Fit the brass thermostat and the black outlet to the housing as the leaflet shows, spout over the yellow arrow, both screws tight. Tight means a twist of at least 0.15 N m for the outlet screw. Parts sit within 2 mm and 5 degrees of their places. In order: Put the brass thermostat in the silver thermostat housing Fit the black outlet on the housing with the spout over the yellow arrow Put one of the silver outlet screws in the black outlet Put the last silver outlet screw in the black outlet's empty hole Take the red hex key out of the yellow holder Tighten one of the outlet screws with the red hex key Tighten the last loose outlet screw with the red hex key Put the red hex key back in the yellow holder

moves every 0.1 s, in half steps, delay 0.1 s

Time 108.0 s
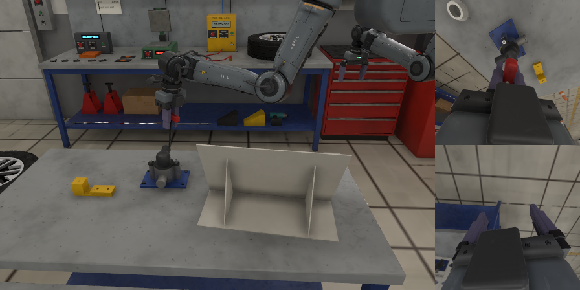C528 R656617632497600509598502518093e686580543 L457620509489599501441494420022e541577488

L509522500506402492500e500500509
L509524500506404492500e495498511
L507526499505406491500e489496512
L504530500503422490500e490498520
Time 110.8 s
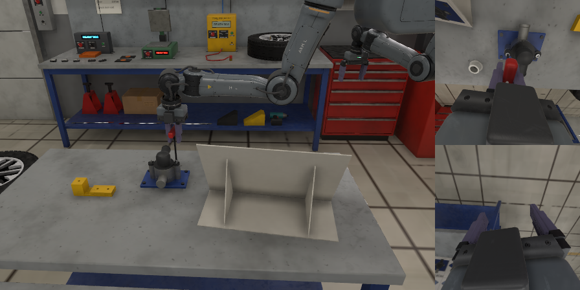C528 R656617632497600509598502518093e686580543 L460633509500600500404500529021e549581496

L499502497498608499500
L499502497498608499500
L499502497498602499500
L502502496500564500500
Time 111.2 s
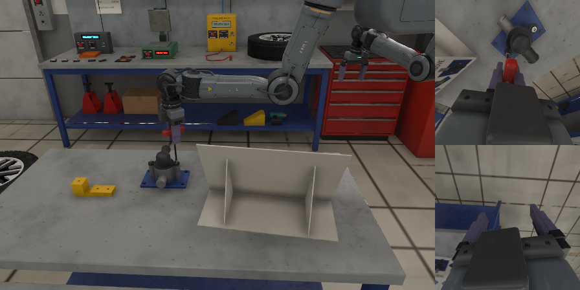C528 R656617632497600509598502518093e686580543 L460633509500600500457500590021e549581497

hold
L501502498497502501500
hold
L499502497498500499500
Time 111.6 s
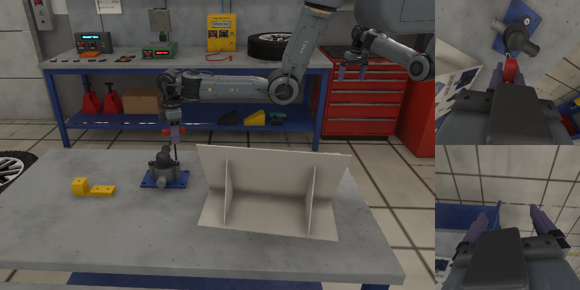C528 R656617632497600509598502518093e686580543 L460633509499600500474500597021e550581498

hold
L501502498498508499500
L501502498499546502500
L499502497500586500500
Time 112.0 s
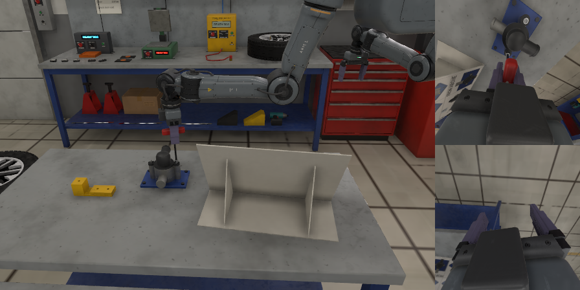C528 R656617632497600509598502518093e686580543 L460633509500600500482500598021e549581498

L499502497498604499500e483494503
L499502497497608501500
L499502497499608502500
L499502497499608502500
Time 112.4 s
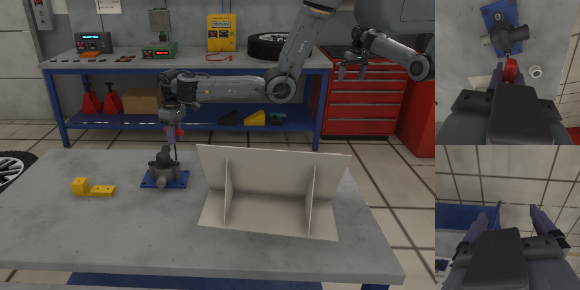C528 R656617632497600509598502518093e686580543 L460634509500600501556500583021e547580499

L498502499497610501500
L498502499497610501500e469488495
L500502500499608502500
L500502500499608502500e479492496
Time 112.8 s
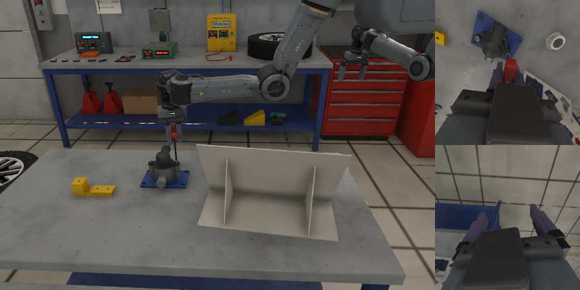C528 R656617632497600509598502518093e686580543 L459634509500600501599500514021e542578499

L500502500499608502500e488494496
L500502500498608499500e497498496
L500502500498610499500e502500496
R500500500 L500500500500608500500e501500498
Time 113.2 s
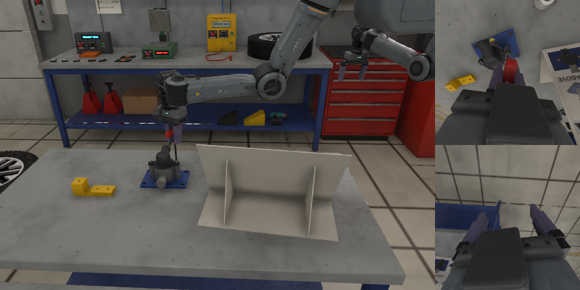C528 R656617632497600509598502518093e686580543 L459634509500600501584500445021e539577499

L501500498500608500500e500500500
L500500500500608500500e501502498
L500500500500608500500e500500500
L503502499500608500500e498500499
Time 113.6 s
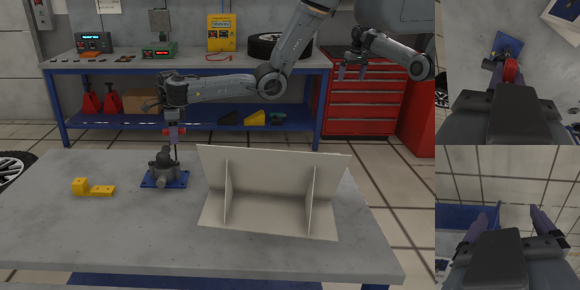C528 R656617632497600509598502518093e686580543 L459634509501600500506500400021e539577499

L503502499500608500500e494498499
L503502499500600500500e492496498
L501500498500562500500
L501500498498522499500
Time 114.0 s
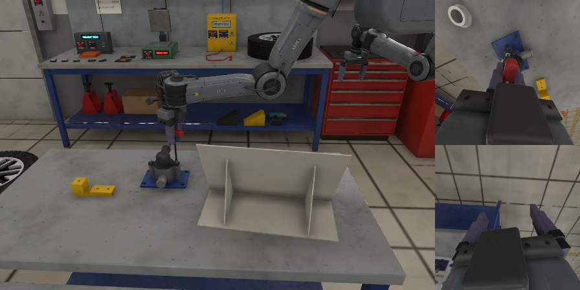C528 R656617632497600509598502518093e686580543 L460634509500600501435500424021e538576499

hold
hold
L500494500
L500488500498492499500
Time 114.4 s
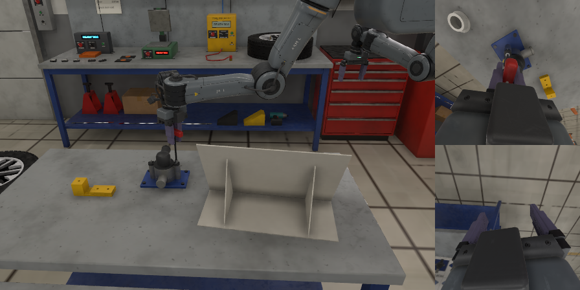C528 R656617632497600509598502518093e686580543 L460634509500600500432500426021e538576499

L501488498500450500500
L500496500500408500500
L502500501500392500500e533516497
L499500502500390500500
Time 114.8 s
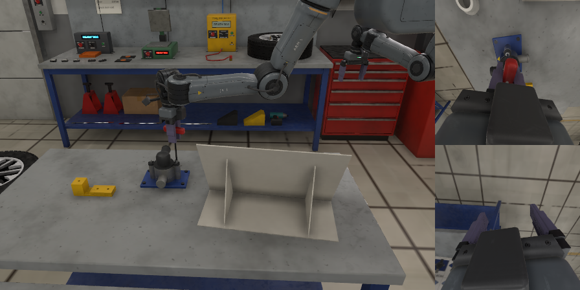C528 R656617632497600509598502518093e686579543 L460632509501600500463500407021e540577501

L499500502500388500500
L497498501499388502500
L500500500499388502500
L500502500500386500500
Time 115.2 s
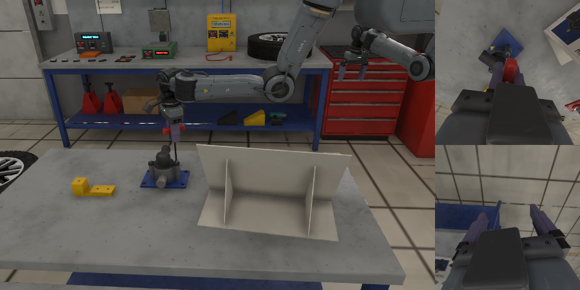C528 R656617632497600509598502518093e686580543 L459632509500600501556500417021e546579500

L500500500500386500500
L500498500500386500500
L500500500500386500500
L500500500498386499500
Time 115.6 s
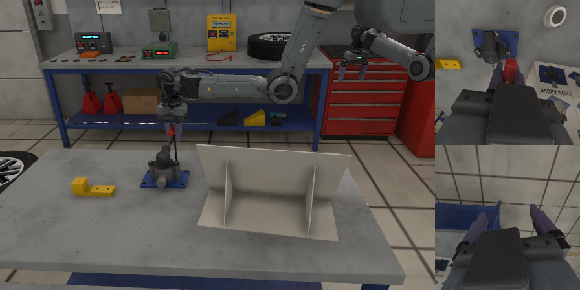C528 R656617632497600509598502518093e686580543 L460632509500600501600500491021e549580499

L500498500498388499500
L498498499500386500500
L498500499500386500500
L500500500500386500500
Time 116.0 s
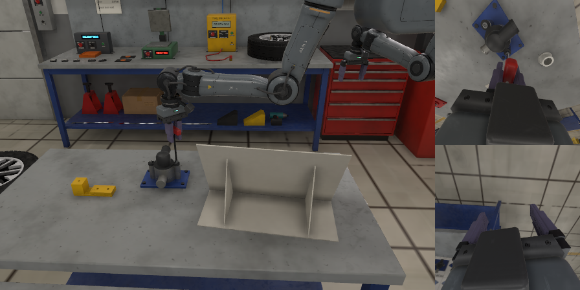C528 R656617632497600509598502518093e686580543 L459632509500600500571500571021e549581497

L500500500500386500500
L500500500500386500500
L500500500500386500500
L500500500500386500500
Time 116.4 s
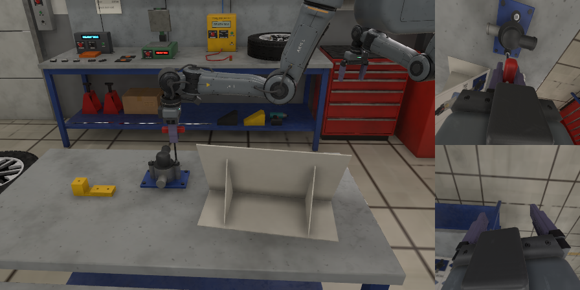C528 R656617632497600509598502518093e686580543 L459632509500600500491500600021e547580496

L500500500498386499500
L500500500498386499500
L500498500500386500500
L501498503500386500500
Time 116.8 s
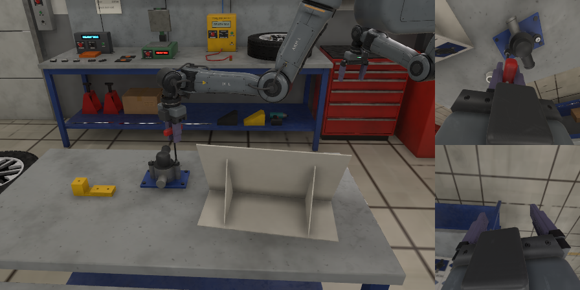C528 R656617632497600509598502518093e686580543 L459632509500600499424501565021e543579495

L499500502500386500500
L498500499500386500500e484492505
L500500500500386500500e495498502
L500500500500386500500e500500500
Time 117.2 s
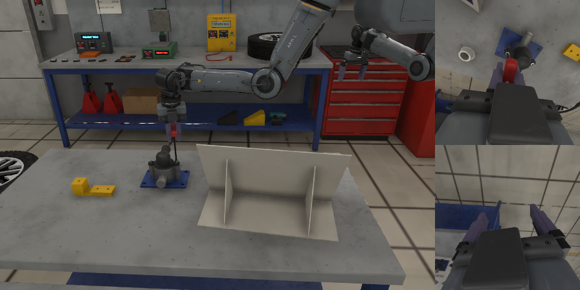C528 R656617632497600509598502518093e686579543 L459632509500600500404500472021e539576496

L500498500500386500500e502502501
L500498500500386500500e500500500
L500500500500384500500e500502500
L499500502500386500500e499502502
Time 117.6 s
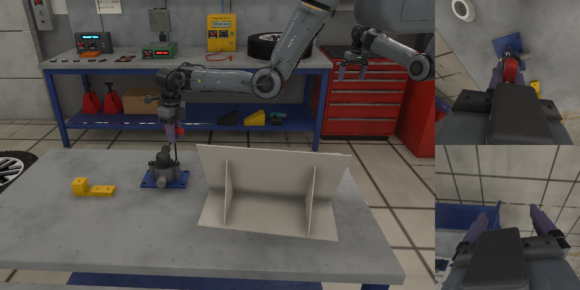C528 R656617632497600509598502518093e686579543 L459632509501600500460500408021e539576496

L500502500500386500500e496498503
L500502500500390500500
L500502500500428500500e493496505
hold
